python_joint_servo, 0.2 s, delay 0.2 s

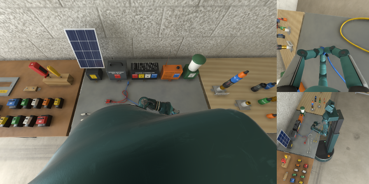R joints 39 -11 107 -87 -88 -96, 133 -319 57, -43 -59 -68, 41 55 -73, 4, tips 0 -8 149, 11 6 150, -9 5 151. Torso joints 678. Base. Head -25 64. Camera 86 -26 752, 39 -18 -90, -42 -91 0
arm.servo_j([0.673, -0.194, 1.871, -1.511, -1.542, -1.678])
arm.gripper.move(0.004)
arm.move_thumb(0.000, -0.008, 0.149)
arm.move_index(0.011, 0.006, 0.150)
arm.move_middle(-0.009, 0.005, 0.151)
torso.move(0.678)
base.move(0.000, 0.000, 0.000)
head.move(-0.437, 1.120)

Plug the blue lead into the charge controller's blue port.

arm.servo_j([0.746, -0.206, 1.879, -1.505, -1.478, -1.679])
arm.gripper.move(0.011)
arm.move_thumb(0.000, 0.001, 0.145)
arm.move_index(-0.020, -0.005, 0.128)
arm.move_middle(0.022, -0.006, 0.127)
